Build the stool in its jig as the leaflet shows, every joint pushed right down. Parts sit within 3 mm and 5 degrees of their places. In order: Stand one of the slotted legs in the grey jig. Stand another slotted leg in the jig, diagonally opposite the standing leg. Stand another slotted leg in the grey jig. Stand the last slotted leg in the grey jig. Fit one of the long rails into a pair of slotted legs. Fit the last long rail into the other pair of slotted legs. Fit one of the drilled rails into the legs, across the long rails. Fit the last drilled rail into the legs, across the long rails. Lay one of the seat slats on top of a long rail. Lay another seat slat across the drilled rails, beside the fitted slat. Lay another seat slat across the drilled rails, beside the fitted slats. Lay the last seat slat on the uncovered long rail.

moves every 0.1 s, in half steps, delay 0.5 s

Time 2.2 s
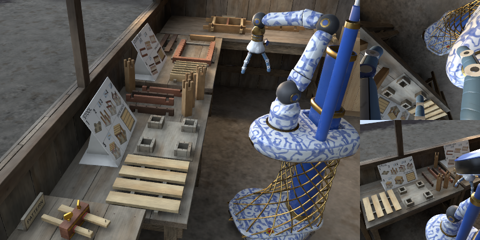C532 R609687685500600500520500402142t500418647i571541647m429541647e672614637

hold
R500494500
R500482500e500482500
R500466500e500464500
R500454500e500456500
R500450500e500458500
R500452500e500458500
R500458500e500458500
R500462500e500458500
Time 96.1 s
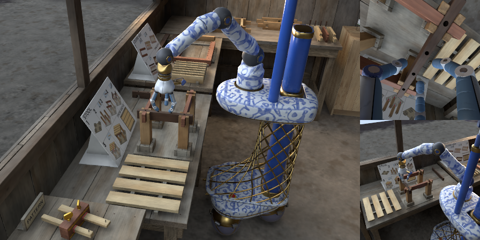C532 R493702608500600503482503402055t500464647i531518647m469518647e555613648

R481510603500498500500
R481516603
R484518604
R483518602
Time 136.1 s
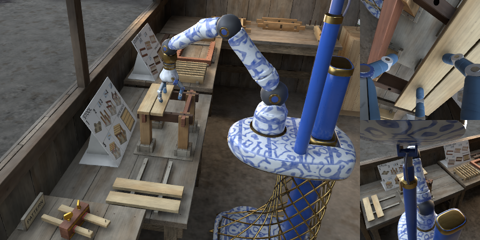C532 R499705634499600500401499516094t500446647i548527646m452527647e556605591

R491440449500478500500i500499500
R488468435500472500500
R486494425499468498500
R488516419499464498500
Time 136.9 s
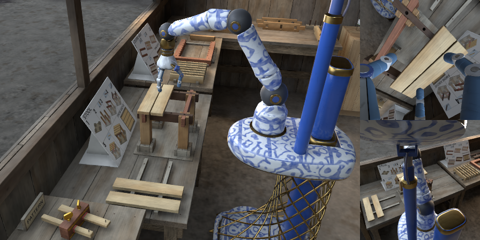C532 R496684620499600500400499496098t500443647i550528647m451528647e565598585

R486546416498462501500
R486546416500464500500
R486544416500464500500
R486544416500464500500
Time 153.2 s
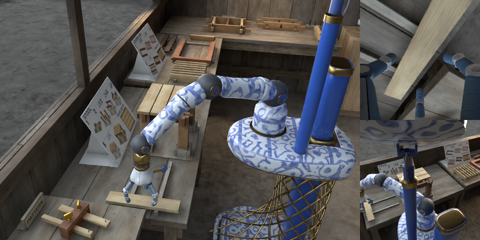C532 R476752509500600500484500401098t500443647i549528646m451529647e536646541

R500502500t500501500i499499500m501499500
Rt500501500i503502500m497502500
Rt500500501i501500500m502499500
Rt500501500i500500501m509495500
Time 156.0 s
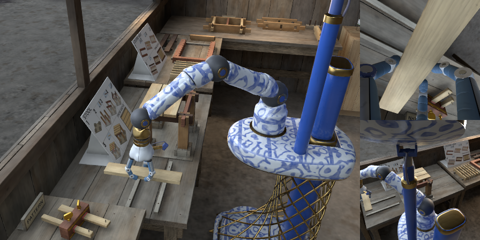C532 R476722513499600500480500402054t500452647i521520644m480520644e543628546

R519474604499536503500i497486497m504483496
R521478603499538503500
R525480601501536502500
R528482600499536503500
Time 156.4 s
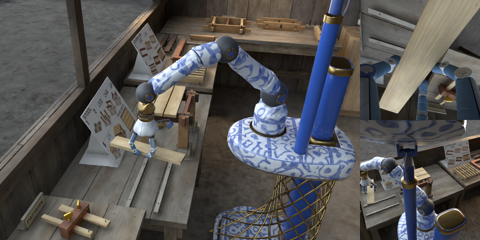C532 R479706528497600500461499408054t500451647i521519644m480519644e551613555

R530482599500536504500
R534480601500536504500i498485497m503482496
R535480599499536503500
R538480597497536504500
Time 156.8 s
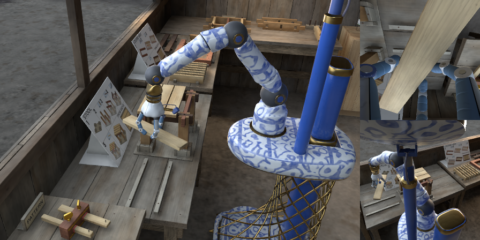C532 R484700551494600500437496422054t500451647i522519644m480519644e559603564

R540480596497536504500
R544480596497536504500
R546482595497536504500i499486498m502483496
R548482594497536504500
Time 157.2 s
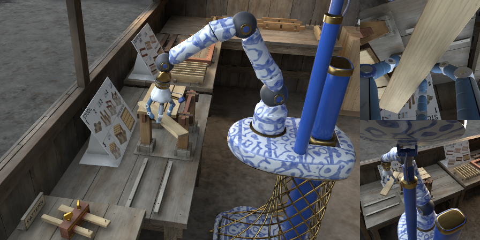C532 R491697573490600501419493442054t500451647i522519644m480519644e568596572

R550486594497536504500
R549492592496536502500
R549504592495536503500i500485497m501482496
R546520586495534504500
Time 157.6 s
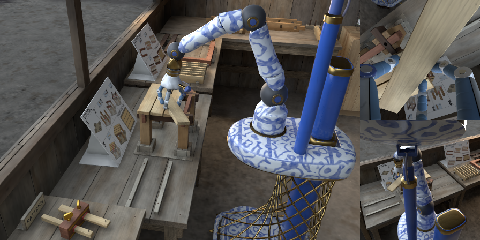C532 R500693595487599501406488468054t500450647i522518644m480518644e577592578

R536538565499524503500e483506511
R522550541500516500500
R511546517
R504534505
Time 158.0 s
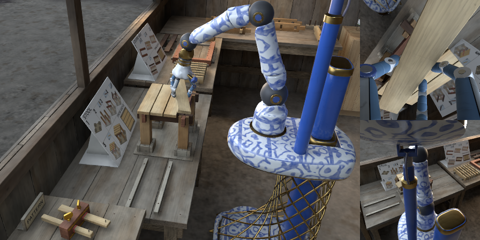C532 R511690615485599502401485495054t500450647i522518644m480518644e584589583

R502518499t500525495i501486498m500483497
hold
hold
hold
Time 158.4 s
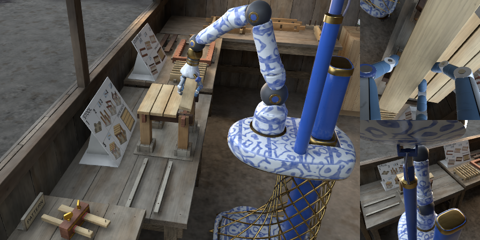C532 R519698630483598502403483515054t500450647i522518644m480518644e582590586

hold
Ri502485498
R498496501
hold
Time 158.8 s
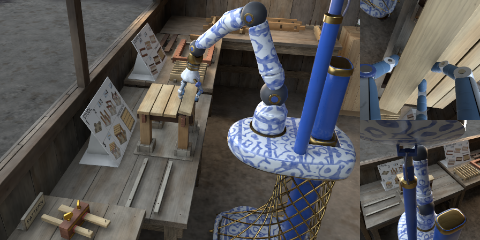C532 R520703630483599503403483516054t500450647i522517644m479518644e579592587

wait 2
R502504499498502501500
R502510499497504499500
R500510500
R500508500
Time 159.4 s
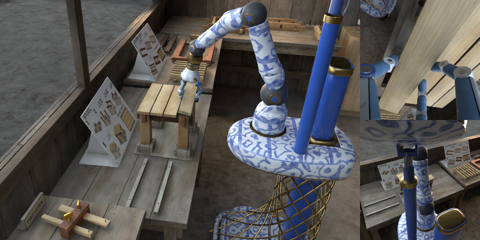C532 R519702630483599503403483516054t500449647i523517644m480517644e579592587

R500508500
R500508500
R500506500
R500504500
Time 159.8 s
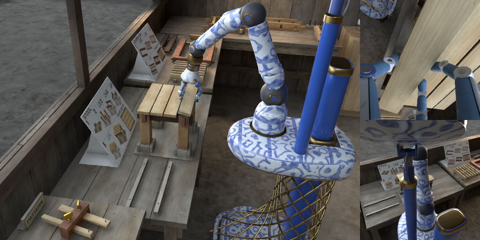C532 R520704630483599502403483518054t500449647i523517644m480517644e578592587

R500502500
hold
hold
Rt500513498i499496499m501494499
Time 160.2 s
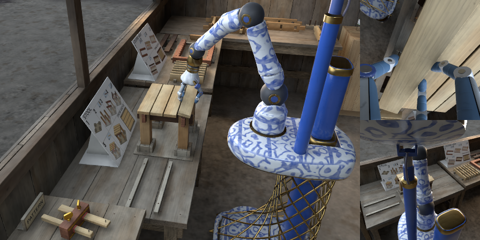C532 R519706630484599502403483518054t500449647i523517644m480517644e577593588

Rt500499500i499500500m501500500
R500498500i501500500m499500500
R500496500t500499500i502500500m498500500
Rt500499500i503500500m497500500
R502496499t500498500i503501500m497501500
Rt500492500i515506501m485505501
Rt500490500i525510502m473510502
Rt500494500i520508502m478508502
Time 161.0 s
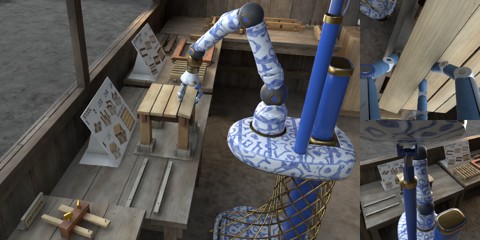C532 R519706630483599502403483518057t500447647i522518644m480519644e576593588

Rt500499500i511504501m487504501
R500498500t500503500
R502484499499500498500t500504500
R508474498500500496500t500505500
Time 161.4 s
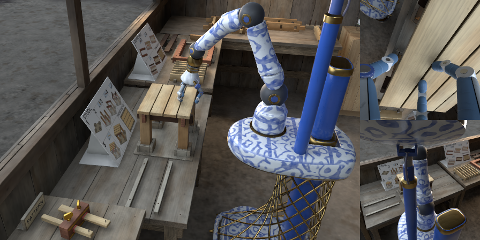C532 R520706630483599502403483518066t500444647i527520645m475520645e577592588

R525480497498498487500t500505500
R537492493498498481500
R535506494499498480500
R530516494498498483500
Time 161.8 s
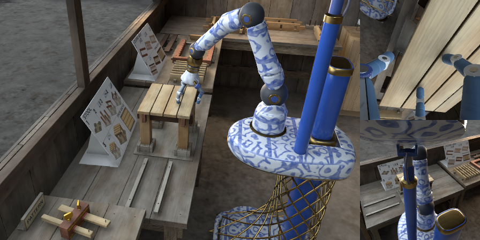C532 R520706630483599502403483518097t500439647i547528647m453527647e577592588

R519520498499500489500
R506518499
R500510500
hold
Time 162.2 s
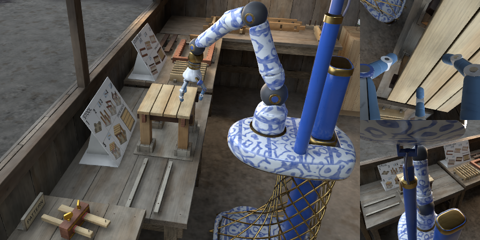C532 R525702629492600501402492517093t500445647i547527647m453527647e579591586

hold
R500488500t500497500i504502501m496502500
R503466496i505502501m495502500
R512438492i503501500m497502500
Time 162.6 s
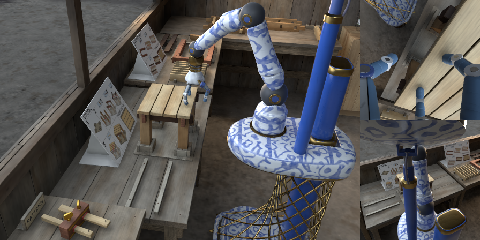C532 R529705629499600500401499516093t500445647i547527646m453527647e577592586

R523418484m499500500
R532414480
R540422476
R534440479
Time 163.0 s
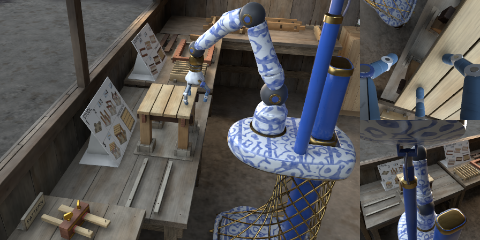C532 R529704629499600500401499516094t500445647i548528647m453528647e578592586

R525460483497500499500
R512480492
R504494498
hold
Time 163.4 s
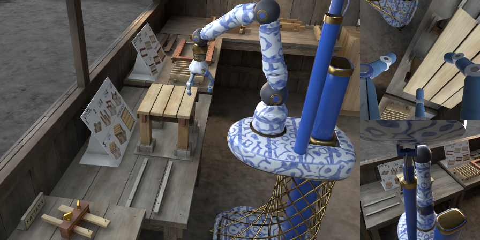C532 R534688625499600501401499516100t500442647i550529647m449529647e592587583

hold
hold
hold
hold
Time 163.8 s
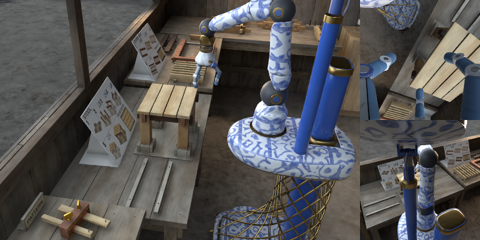C532 R540678622499600500401499516100t500442647i550529647m449529647e604586582

hold
hold
hold
hold
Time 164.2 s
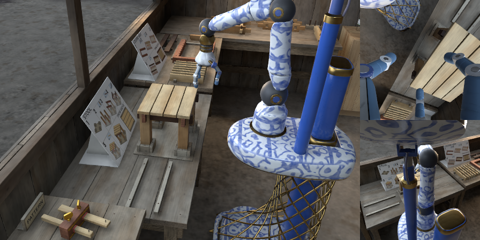C532 R540678622500600500401500516100t500442647i550529647m449529647e603586582

hold
hold
hold
hold
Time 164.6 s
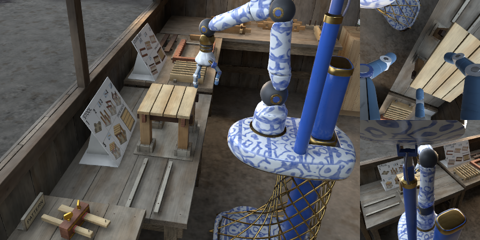C532 R540678622500600500401500516100t500442647i550529647m449529647e603586582

done
